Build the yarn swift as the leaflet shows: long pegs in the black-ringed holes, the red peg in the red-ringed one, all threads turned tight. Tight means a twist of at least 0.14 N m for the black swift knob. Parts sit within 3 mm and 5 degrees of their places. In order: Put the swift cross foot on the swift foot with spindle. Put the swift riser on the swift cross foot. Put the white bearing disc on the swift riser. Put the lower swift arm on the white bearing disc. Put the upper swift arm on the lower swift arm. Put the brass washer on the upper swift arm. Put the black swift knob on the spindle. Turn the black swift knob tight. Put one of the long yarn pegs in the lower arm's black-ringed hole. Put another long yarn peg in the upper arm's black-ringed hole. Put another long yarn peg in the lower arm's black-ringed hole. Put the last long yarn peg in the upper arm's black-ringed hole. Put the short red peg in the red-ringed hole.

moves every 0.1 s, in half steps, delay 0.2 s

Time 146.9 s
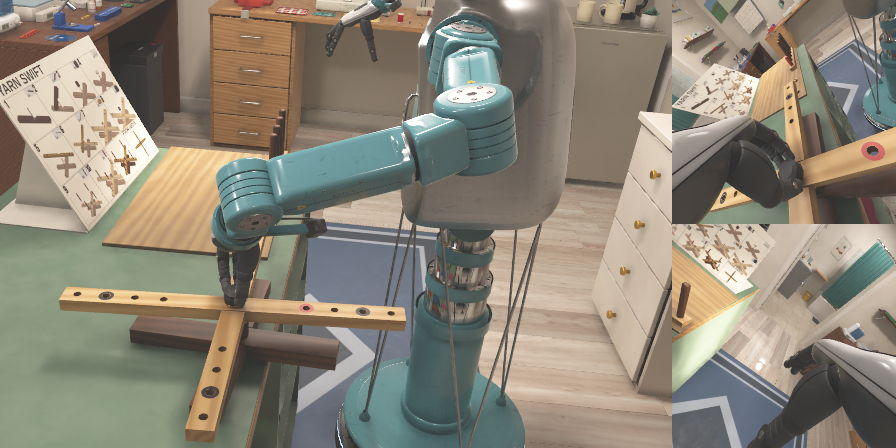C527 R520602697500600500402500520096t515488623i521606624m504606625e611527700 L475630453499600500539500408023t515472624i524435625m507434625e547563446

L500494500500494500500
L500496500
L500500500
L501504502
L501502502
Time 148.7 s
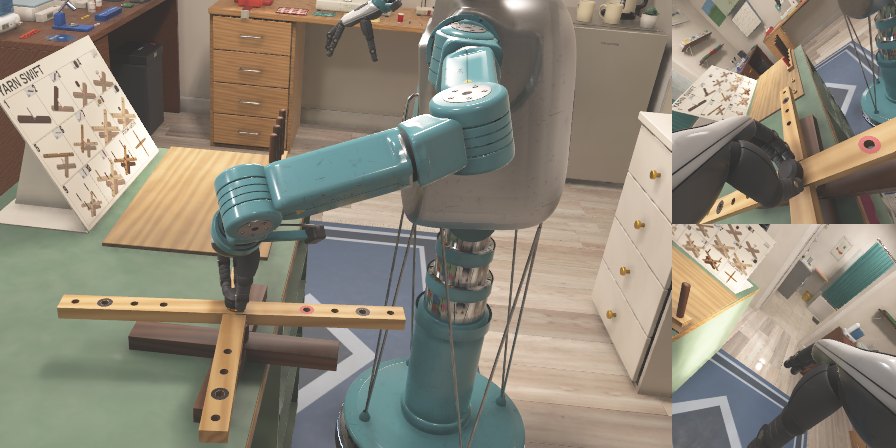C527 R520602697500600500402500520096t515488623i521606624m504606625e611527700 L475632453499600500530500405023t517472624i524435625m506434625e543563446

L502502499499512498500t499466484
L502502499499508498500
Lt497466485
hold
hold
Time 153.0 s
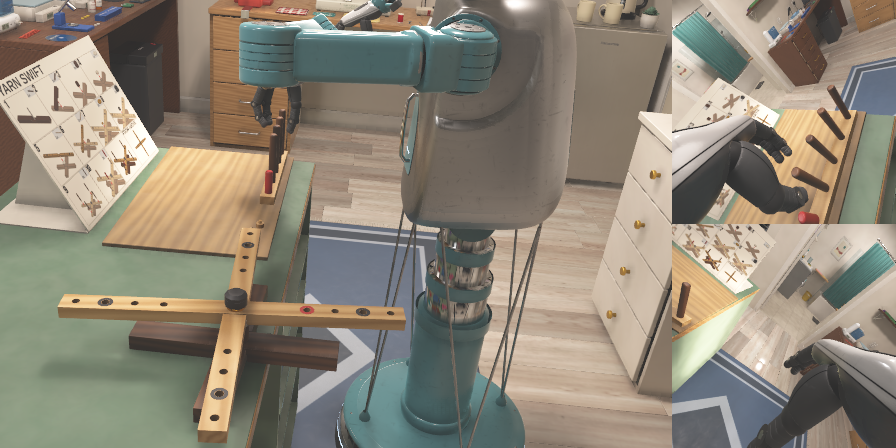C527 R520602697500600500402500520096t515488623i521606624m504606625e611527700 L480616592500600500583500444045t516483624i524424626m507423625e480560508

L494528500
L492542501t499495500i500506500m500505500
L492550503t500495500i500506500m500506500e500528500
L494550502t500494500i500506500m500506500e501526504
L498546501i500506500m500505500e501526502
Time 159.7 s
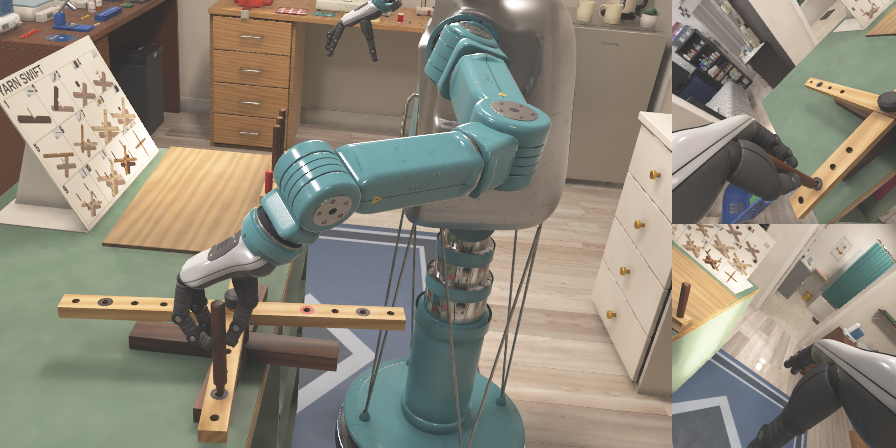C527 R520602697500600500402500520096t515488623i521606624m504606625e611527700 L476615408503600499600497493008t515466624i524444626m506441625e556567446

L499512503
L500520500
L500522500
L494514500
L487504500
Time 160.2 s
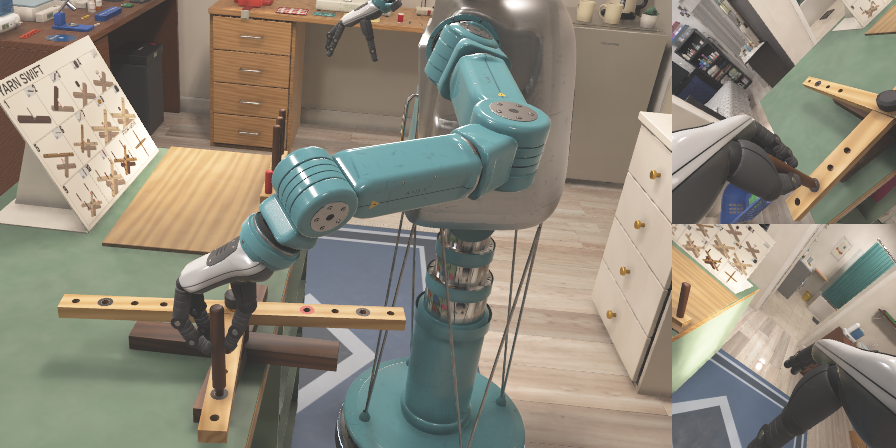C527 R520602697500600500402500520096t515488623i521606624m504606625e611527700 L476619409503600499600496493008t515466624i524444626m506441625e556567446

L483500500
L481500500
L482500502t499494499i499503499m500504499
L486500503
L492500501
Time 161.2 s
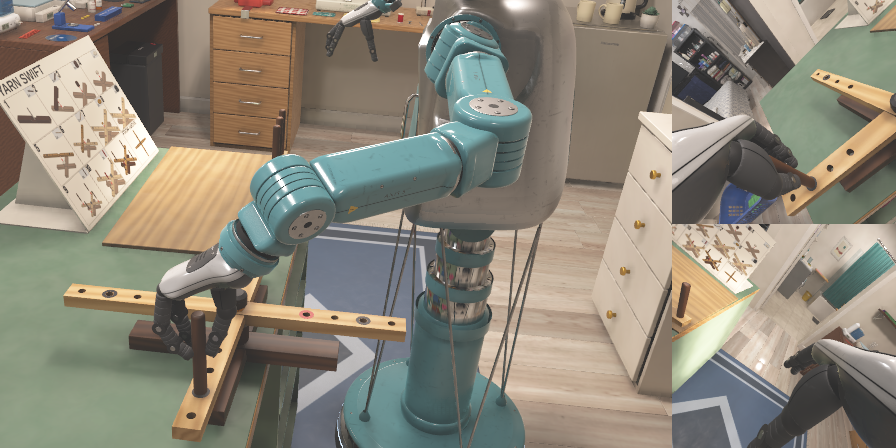C527 R520602697500600500402500520096t515488623i521606624m504606625e611527700 L470620409503600499600497493008t515466625i523445626m506441626e551566446

L500498500t500500499i500501500m500501500
L500496500t500501500i500499500m500499500
L500492500t500501500i500498500m500498500
L500478500t500502500i500497500m500497500
L500458500t500503500i500497500m500497500
L500430500t500507500i500490500m500493500
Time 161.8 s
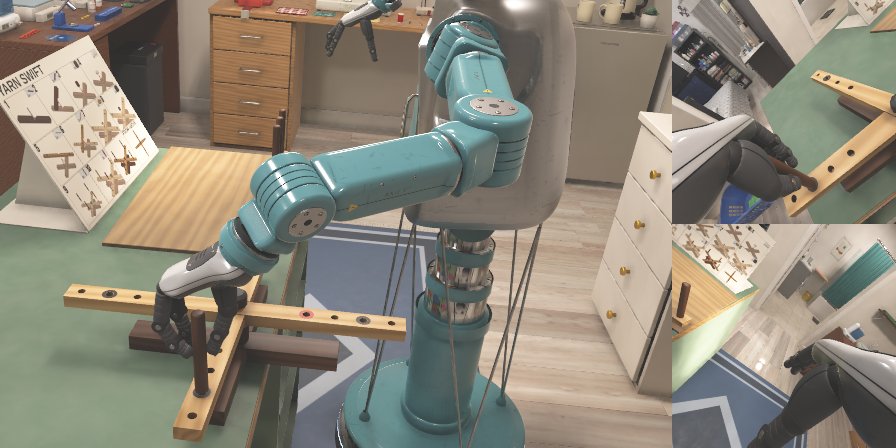C527 R520602697500600500402500520096t515488623i521606624m504606625e611527700 L470619409503600499600496493012t514468625i524443626m506439626e551566446

L499414509t501511500i500486500m500488499
L496428542500502500500t501511500i500485500m500488499
L494454574500506500500e527508499
L494478597500508500500m500497500e534512499
L491492607500508500500e530510500
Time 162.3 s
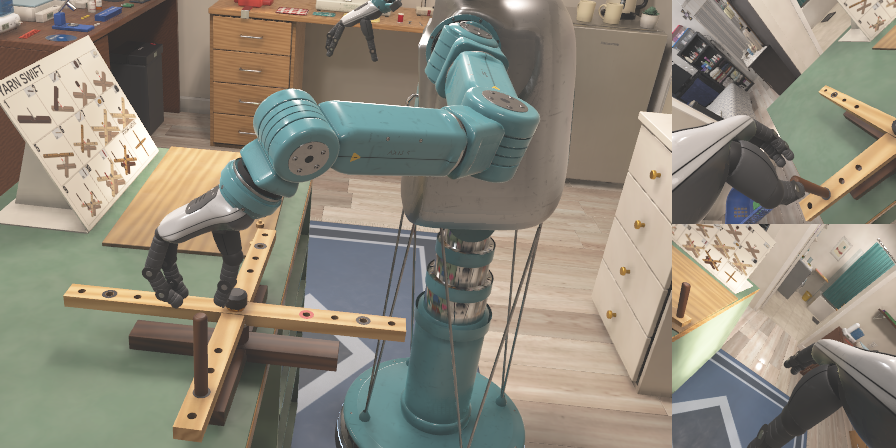C527 R520602697500600500402500520096t515488623i521606624m504606625e611527699 L470601415503600498600497492038t515480625i524427626m506426625e554565446

L491500609503508501500e523506500
L492502611503508501500e513504500
L492502611502510499500e504500499
L492502611502510499500e497498497
L492502611503508501500e490496497
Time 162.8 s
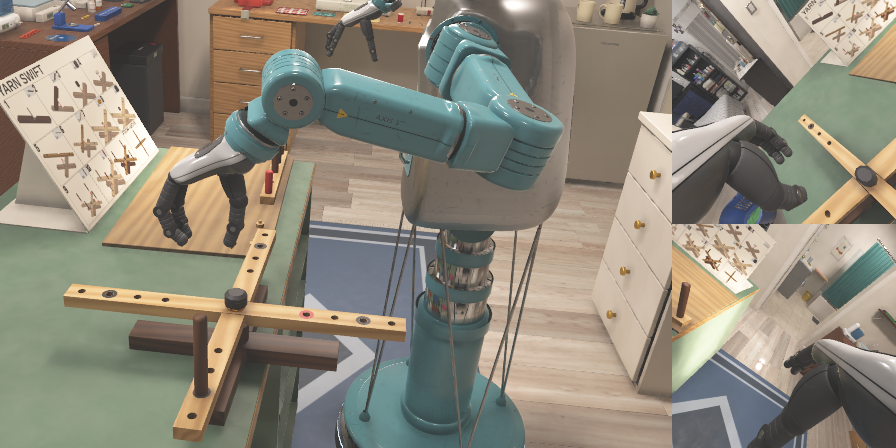C527 R520602697500600500402500520096t515488623i521606624m504606625e611527699 L467600443502600498599497485042t515482625i524425626m507425625e559566446

L492502611503508501500e485496499
L494502610502508499500e476494498
L496504609502508499500e470492498
L498506609503508501500e466490499
L500506610503508501500e460488501
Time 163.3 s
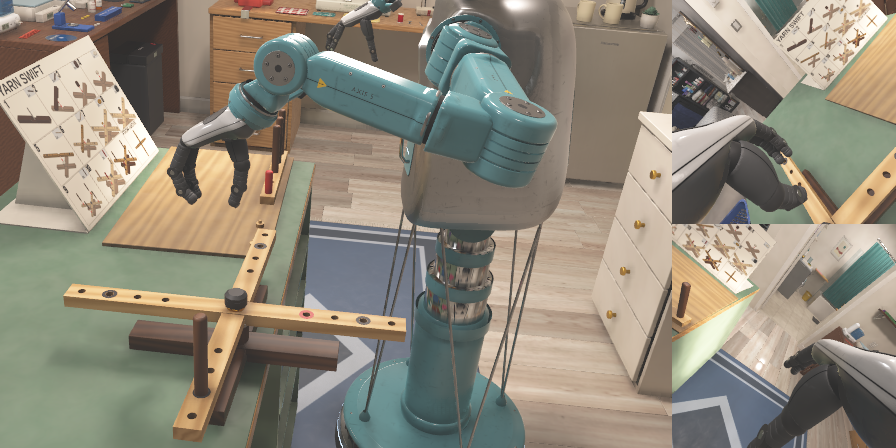C527 R520602697500600500402500520096t515488623i521606624m504606625e611527699 L465600472502600498597497478042t515482625i524425626m507425625e554565446

L503508611500508500500e451486504
L505510611500506500500e444486509
L507510610502506499500
L506510608502506499500
L508512609503508501500
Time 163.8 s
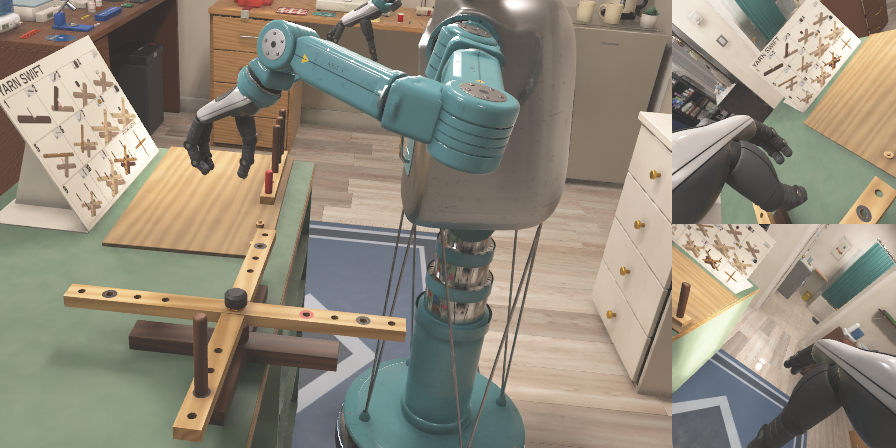C527 R520602697500600500402500520096t515488623i521606624m504606625e611527700 L466602502502600498596498471042t515482625i524425626m507425625e540561447

L508512609501508502500
L510512609500508500500e406480539
L510512609502510499500e407478549
L512512608503510501500e408484558
L515514609503510501500e408486570
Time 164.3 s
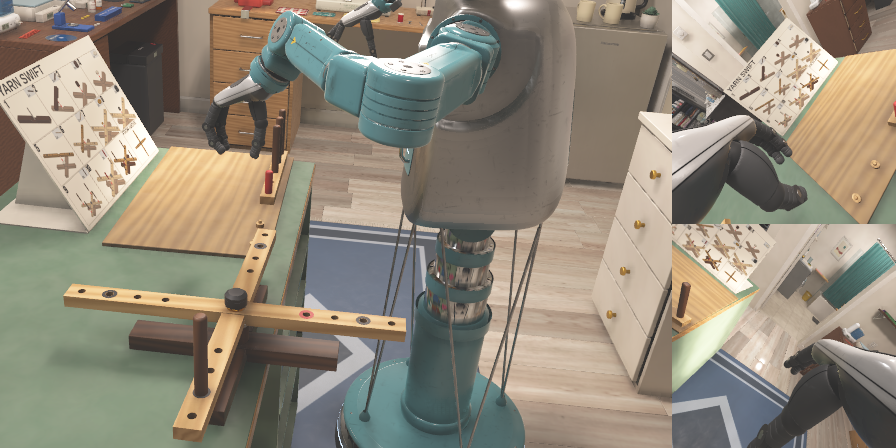C527 R520602697500600500402500520096t515488623i521606624m504606625e611527700 L468605530501600498594498465042t515482625i524425626m507425625e516556456

L514516607500510500500
L513514610501510502500
L514516607501510502500
L514516607502510499500
L516516607502510499500e443502603
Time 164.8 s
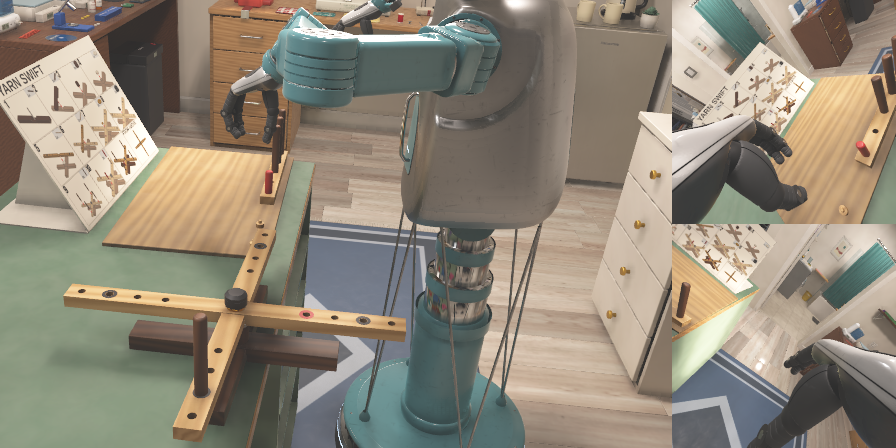C527 R520602697500600500402500520096t515488623i521606624m504606625e610527700 L471609559500600499590499456042t515482625i524425626m507425625e493554478

L517516609501510502500e450500606
L517516609501510502500e460506611
L518516606503508501500e472512607
L518516600503508501500e482512600
L516514590503508501500
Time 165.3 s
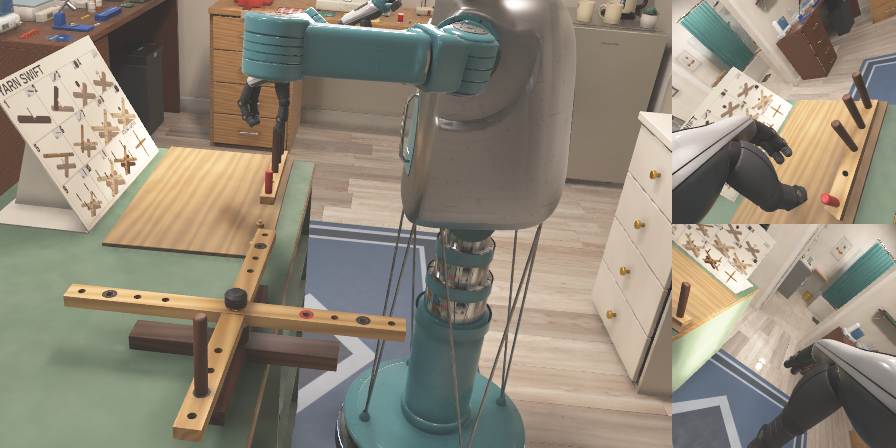C527 R520602697501600500402500520096t515488623i521606624m504606625e611527700 L475613588500600499586499449042t515482625i524425626m507425625e481556507

L511512568
L508508546500504500500
L503504522500502500500
hold
hold
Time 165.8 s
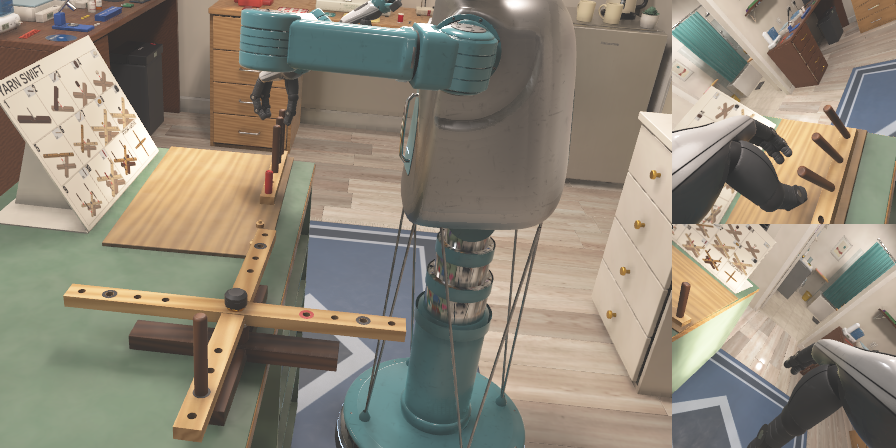C527 R520602697500600500402500520096t515488623i521606624m504606625e611527700 L478617607500600499583500444042t515482625i524425626m507425625e479558523

hold
L500514500t500493500i500506500m500505500
L502528499
L502542499502500499500t500493500i500506500m500505500
L502548499t500494500i500506500m500505500e500526500
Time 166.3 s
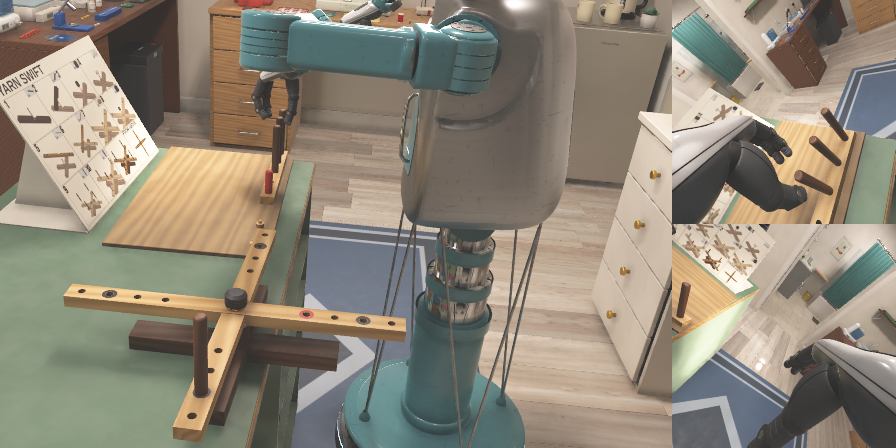C527 R520602697500600500402500520096t515488623i521606624m504606625e611527700 L478618607500600500583500445037t515479625i524427626m506427625e479560523

L501550497t500495500i500506500m500505500e501524502
L500546500t500495500i500506500m500505500
L500538500t500495500i500506500m500505500
L500528500t500495500i500506500m500505500
L500514500t500495500i500506500m500505500
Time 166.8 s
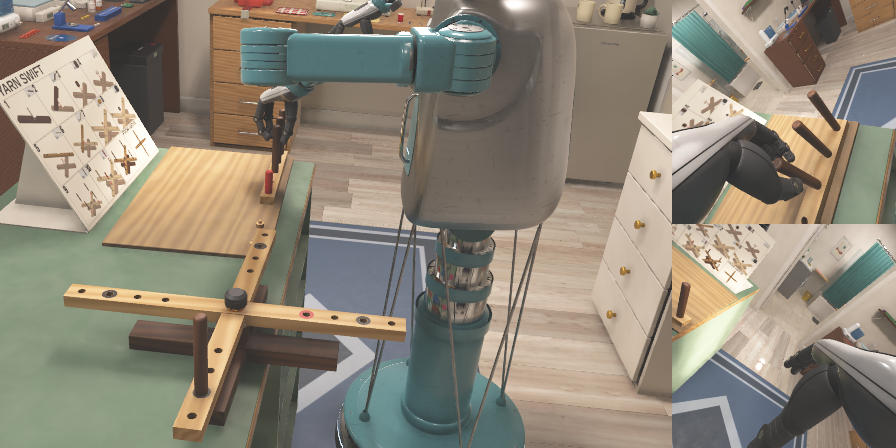C527 R520602697500600500402500520096t515488623i521606624m504606625e611527700 L478630607500600500583500444020t516470625i524437626m506435625e479567523

Lt500494500i500506500m500505500
Lt500496500i500507500m500505500
Lt500496499i500502499m500501499
Lt500492497i499503498m500503498
Lt501490496
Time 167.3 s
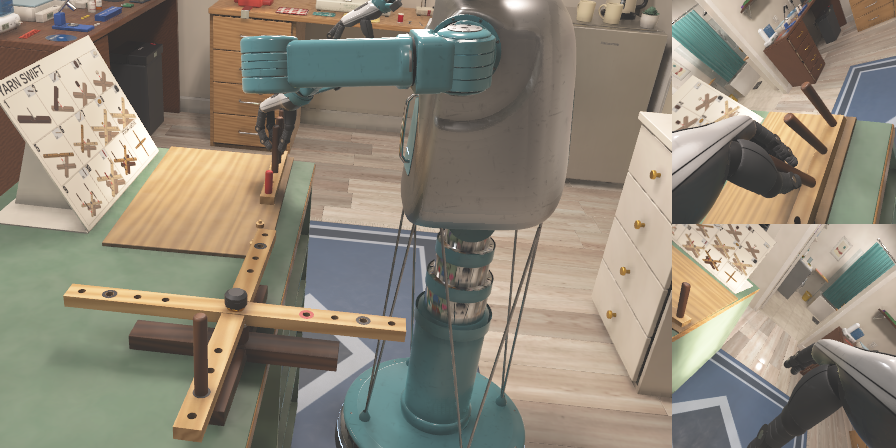C527 R520602697500600500402500520096t515488623i521606624m504606625e611527700 L478633607500600500583500445009t516466626i524444627m507440626e480568523

Li499503498
L500488500i499504498m499504498
L500468500t500493498
L499450492
L497438480e498456475
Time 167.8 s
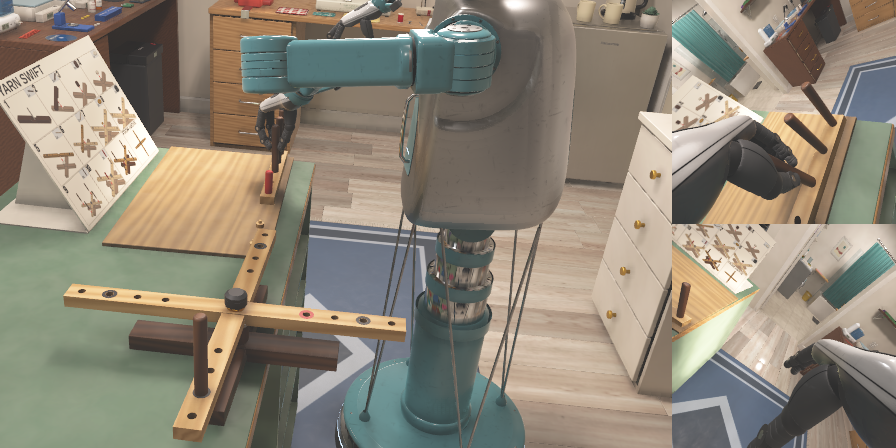C527 R520602697500600500402500520096t515488623i521606624m504606625e611527700 L478631607500600500583500445008t516464624i524443625m506440625e479567523

L492436454
L486444424
L483454404
L483456398e525468390
L485456397e536470390
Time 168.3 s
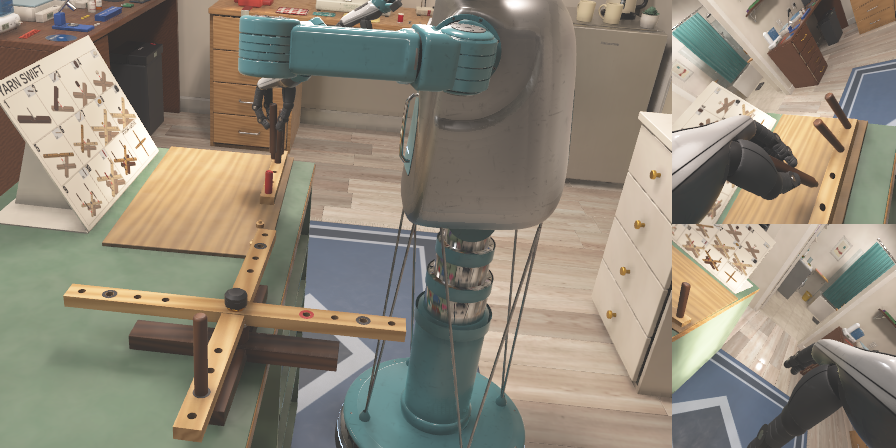C527 R520602697500600500402500520096t515488623i521606624m504606625e611527700 L477617595500600501583501445008t516464624i524444625m506440625e481557506

L485456395497502499500e548474388
L483458396e557480391
L481460397e567486394
L478464395e575494404
L476468394
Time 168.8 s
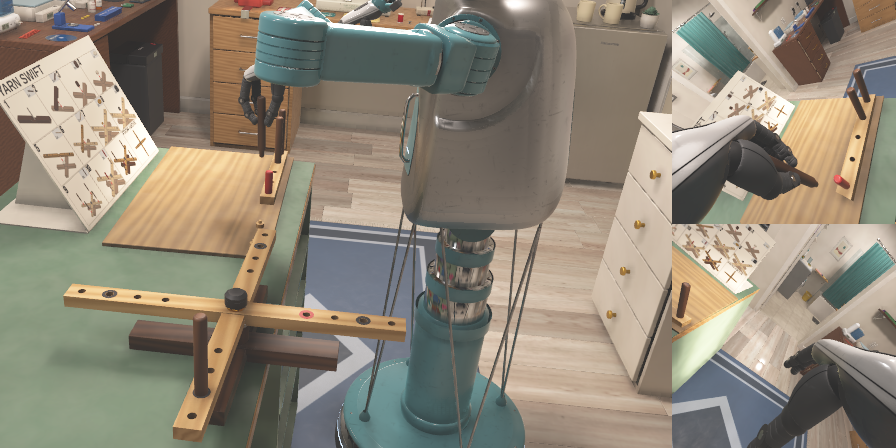C527 R520602697500600500402500520096t515488623i521606624m504606625e611527700 L472605567500600500583500444008t516464624i524444625m506440625e494551477

L473476393
L469482392
L466486391
L462490392
L461496393497500499500
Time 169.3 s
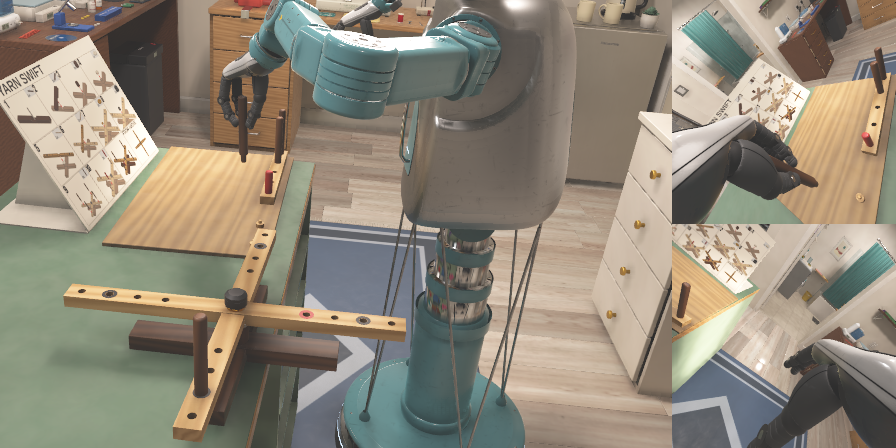C527 R520602697500600500402500520096t515488623i521606624m504606625e611527700 L466598539500600500583500444008t516464624i524444625m506440625e517555456

L459500394
L459504394
L457508394496500501500
L457510396
L456512397
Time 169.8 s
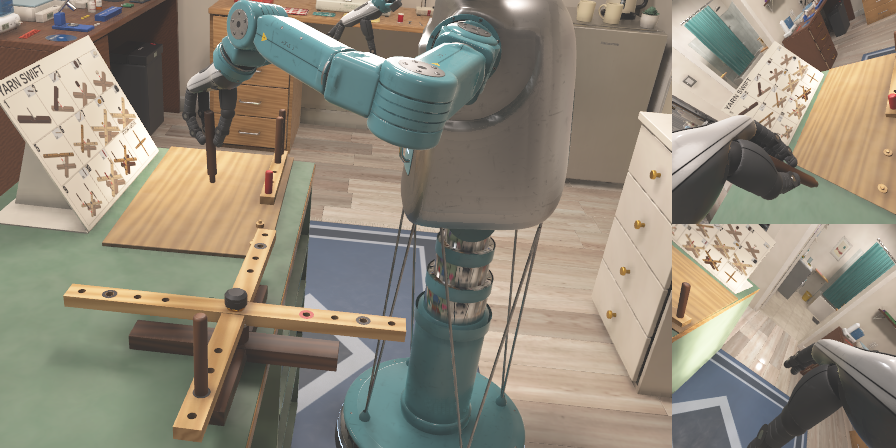C527 R520602697500600500402500520096t515488623i521606624m504606625e611527700 L455598510501600500583499444008t516464624i524444625m506440625e530558450

L454514398
L452516398
L452518398
L452520398
L453522402
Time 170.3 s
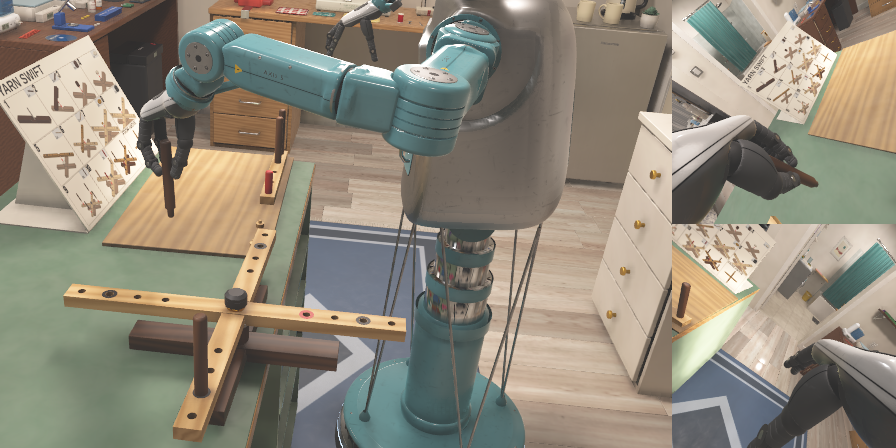C527 R520602697500600500402500520096t515488623i521606624m504606625e611527700 L443601483501600499583499444008t516464624i524444625m506440625e530559450

L453522408e459492516
L461518425496498499500
L473512446
L485510469498500501500
L493504486
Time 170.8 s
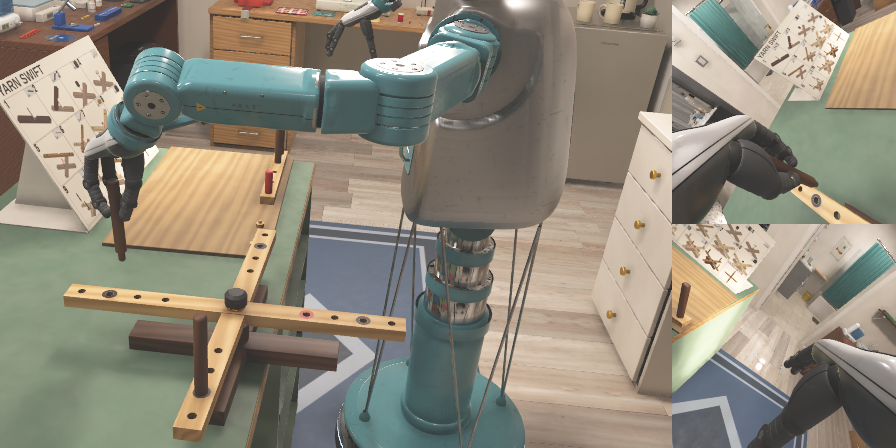C527 R520602697500600500402500520096t515488623i521606624m504606625e610527700 L432606460501600498583498444008t516464624i524444625m506440625e520558454

hold
hold
hold
L497516499
L497534497
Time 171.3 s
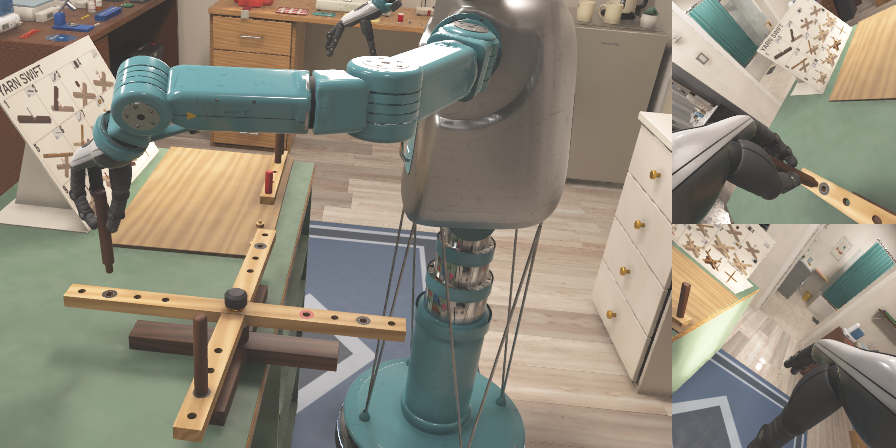C527 R520602697500600500402500520096t515488623i521606624m504606625e610527700 L431607457501600498583498444008t516464624i524444625m506440625e519558455

L499540498
L500532500
L500518500
hold
hold
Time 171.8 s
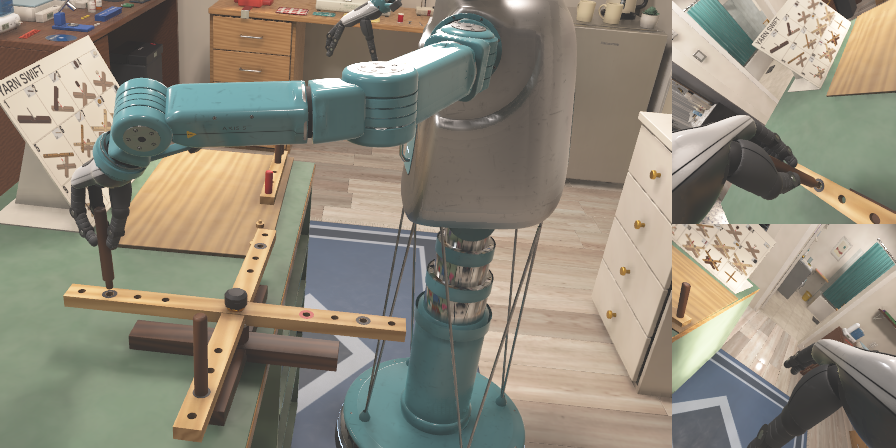C527 R520602697500600500402500520096t515488623i521606624m504606625e610527700 L431615457501600497583498444008t516464624i524444625m506440625e518560455

hold
L498504501t499493498i499503500m501505498
L498508501
L498512501
L500514500
L500518500
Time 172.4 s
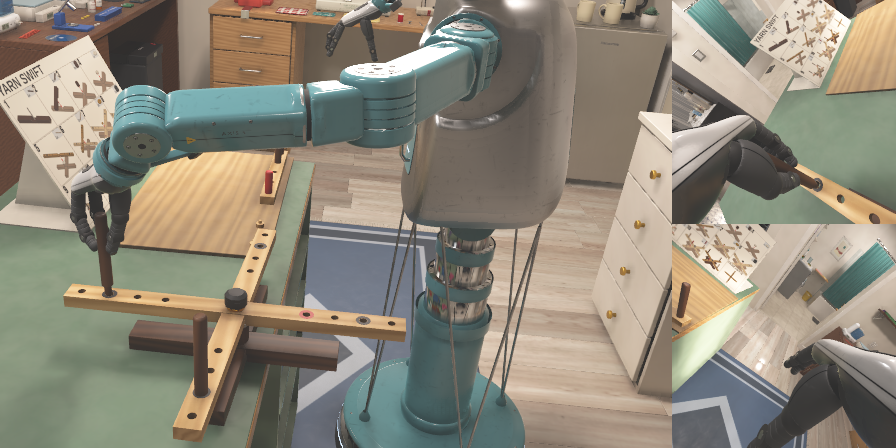C527 R520602697500600500402500520096t515488623i521606624m504606625e610527700 L430616457501600498583498444008t515465624i524444626m507440625e517561456

L500518500
L501512504
L503506508
L502504506
hold
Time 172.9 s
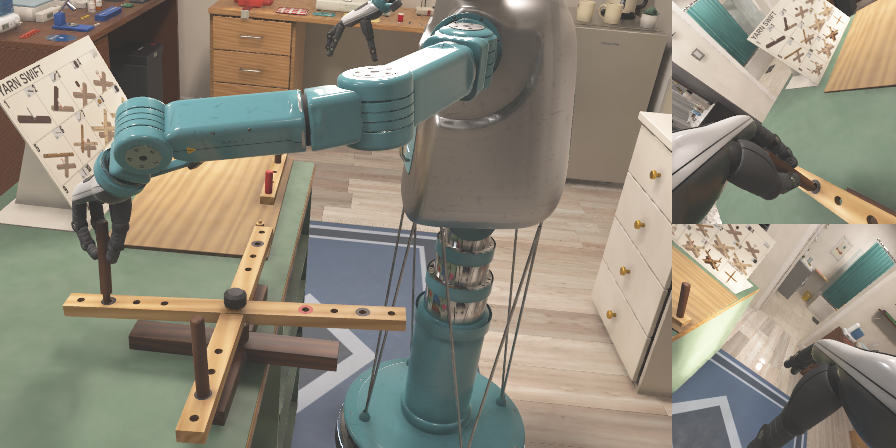C527 R520602697500600500402500520096t515488623i521606624m504606625e610527700 L430620458500600498583498444008t515465624i524445626m507440625e517561456

hold
hold
L500486500
L500470500
L498458501
